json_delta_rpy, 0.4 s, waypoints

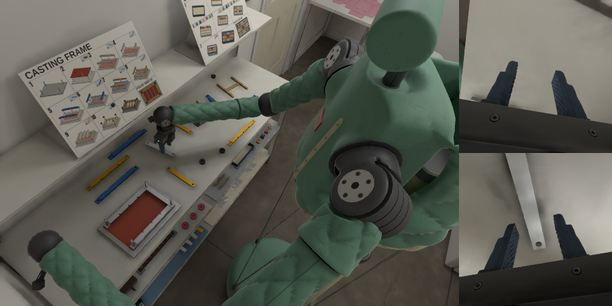R 702 -282 861, 0 -1 -100, -27 -96 1, 46. L 843 359 935, 0 0 -100, 96 -28 0, 46. Base. Camera 389 625 2027, 1 -63 -78, -98 -15 12

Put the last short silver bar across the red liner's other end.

{"right": {"position": {"x": 2.3, "y": -0.1, "z": -1.6}, "rotation": {"roll": 0.4, "pitch": 0.0, "yaw": -0.4}, "grip": 0.38}, "left": {"position": {"x": 0.0, "y": 0.2, "z": 0.0}, "rotation": {"roll": -0.1, "pitch": -0.2, "yaw": -0.4}, "grip": 0.41}, "base": {"forward": 0.2, "left": 0.6, "turn_left": 0.1}}
